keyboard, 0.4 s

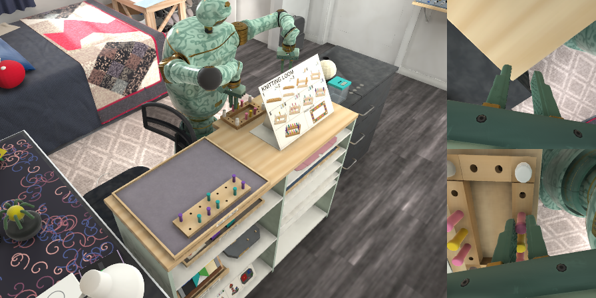R 31 996 1421, 0 100 1, -84 0 54, 14. L 319 949 1680, 0 100 1, -99 0 16, 28. Base. Camera 1050, -1 67 74, 100 2 0

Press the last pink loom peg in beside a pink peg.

R> f2 z12
